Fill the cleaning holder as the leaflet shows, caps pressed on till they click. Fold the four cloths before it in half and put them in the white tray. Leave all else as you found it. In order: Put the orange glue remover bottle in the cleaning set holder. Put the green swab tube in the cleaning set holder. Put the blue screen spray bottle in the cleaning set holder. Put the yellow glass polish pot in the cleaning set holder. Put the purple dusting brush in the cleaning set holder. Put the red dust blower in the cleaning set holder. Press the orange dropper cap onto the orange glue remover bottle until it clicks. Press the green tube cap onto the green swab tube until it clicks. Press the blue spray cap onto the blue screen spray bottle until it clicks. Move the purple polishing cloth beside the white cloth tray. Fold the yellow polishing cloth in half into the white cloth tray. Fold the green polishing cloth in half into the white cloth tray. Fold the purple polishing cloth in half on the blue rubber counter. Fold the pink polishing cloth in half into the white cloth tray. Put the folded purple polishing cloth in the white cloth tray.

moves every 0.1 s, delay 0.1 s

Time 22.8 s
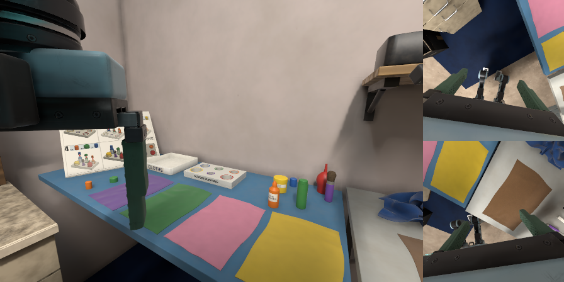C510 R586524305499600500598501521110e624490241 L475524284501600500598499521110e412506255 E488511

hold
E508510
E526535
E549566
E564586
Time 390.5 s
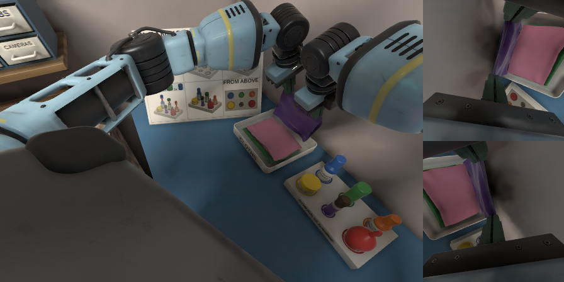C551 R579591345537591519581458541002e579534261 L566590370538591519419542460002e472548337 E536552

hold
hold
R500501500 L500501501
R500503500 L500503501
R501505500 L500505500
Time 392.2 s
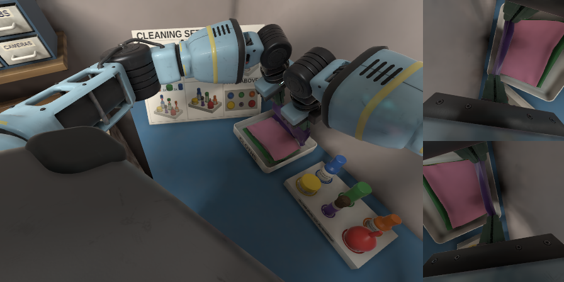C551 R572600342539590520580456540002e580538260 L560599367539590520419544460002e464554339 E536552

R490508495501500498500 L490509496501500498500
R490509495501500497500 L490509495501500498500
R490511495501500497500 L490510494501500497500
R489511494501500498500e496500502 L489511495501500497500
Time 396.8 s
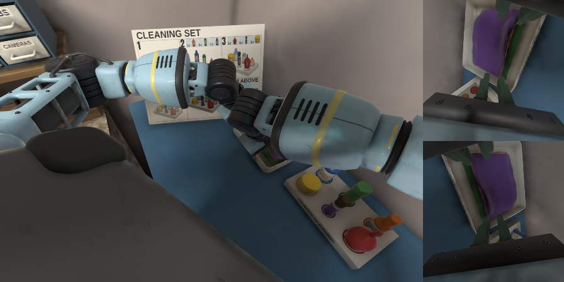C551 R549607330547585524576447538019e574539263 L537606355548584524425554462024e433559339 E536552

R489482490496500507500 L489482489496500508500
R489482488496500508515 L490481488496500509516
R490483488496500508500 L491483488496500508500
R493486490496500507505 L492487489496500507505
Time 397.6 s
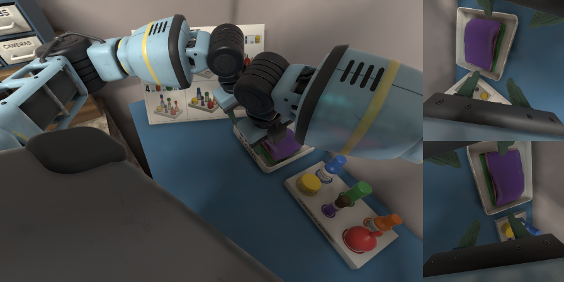C551 R542595323531594516584465542060e579534260 L529594348531594516416535458060e435551341 E536552

L500500500
hold
hold
hold
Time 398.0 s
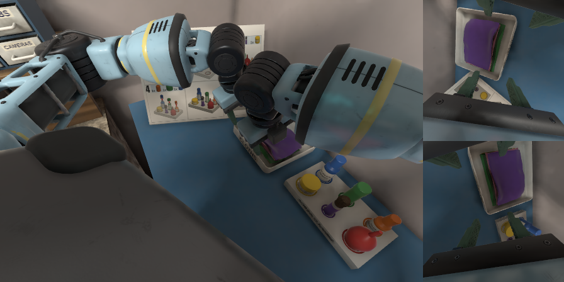C551 R542595322531594515584466542060e579534260 L529594347531594515416534458060e435550341 E536552

R500500497 L499500499
R499499493500499501505 L497499497499499501505
R498498487499498502500 L493498493499498502500
R497497481498498502512e511493494 L491497490499498502506
R496495474498497502500 L487496486498497503500
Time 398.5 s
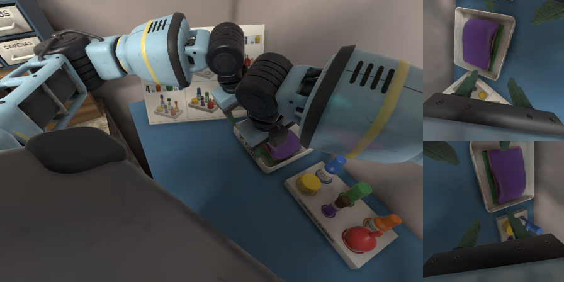C551 R541595319529594515584467544060e582533259 L528594346529594515416533456065e435550341 E536552

R495494468498496503518 L485495484497496504507
R496494465497496504500 L484495483497495504500
R496495465497496504518 L484496482497495504507
R495495465497495504500 L483495482497496504500
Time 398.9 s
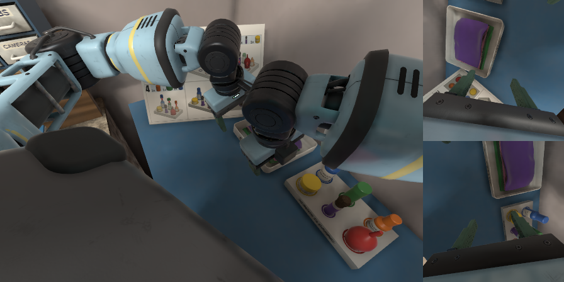C551 R539592306524596514583472549078e589531255 L521591340524596514418527451078e432549341 E536552

R494494465497495504506 L483495481497496504506
R494494465497496504500e514496490 L483495481497496504500e494493499
R495495465497496504507 L483495482497496504507
R495494465497495504500 L484494482497495504500
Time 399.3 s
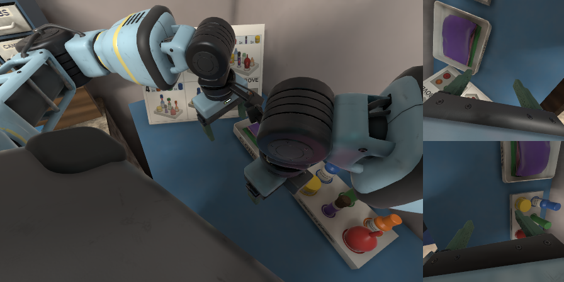C551 R537590293518598512581478555091e596530250 L515590332518598511419522445091e429547340 E536552

R495495464497495504506 L483495482497495504506
R495494465497496503500 L484495483497496504500
R495495467497496503504 L484495483497496504504
R496495472497496503500 L486495485498496503500
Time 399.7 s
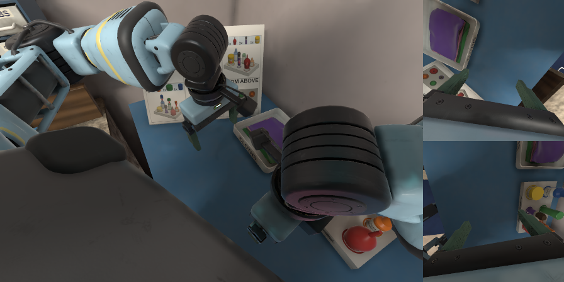C551 R534587275511599509577486562104e601530246 L506587324511599508423514438104e427546340 E536552

R497497477497497503500 L490497488498497502500
R498498485 L493498492499498502500
R498498491499499501500 L496499495499499502500
R499499496 L498499498
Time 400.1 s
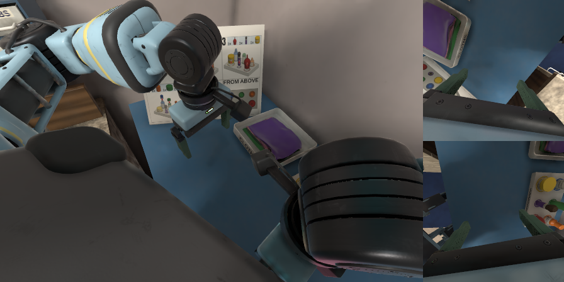C551 R533586265507600506575491565108e604530244 L501586319507600506425510434108e425545340 E536552

hold
hold
hold
hold
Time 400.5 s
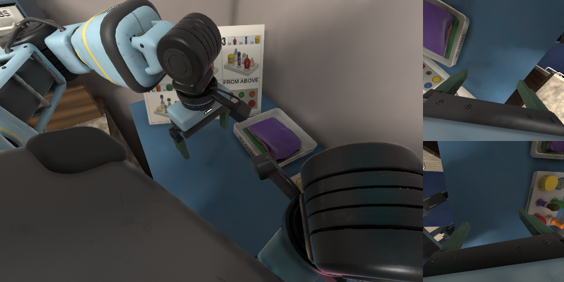C551 R532586264506600506575491566108e604530243 L501585318506600506425509434108e426545340 E536552

hold
hold
hold
hold
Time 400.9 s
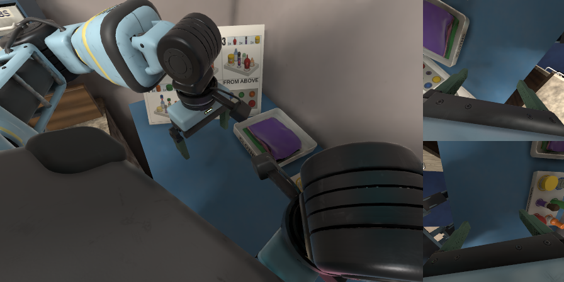C551 R532586264506600506575491566108e604530243 L501585318506600506425509434108e426545340 E536552

hold
hold
hold
hold
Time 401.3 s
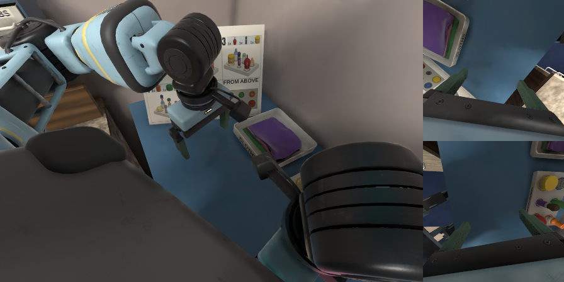C551 R532586264506600506575491566108e604530243 L501585318506600506425509434108e426545340 E536552

done
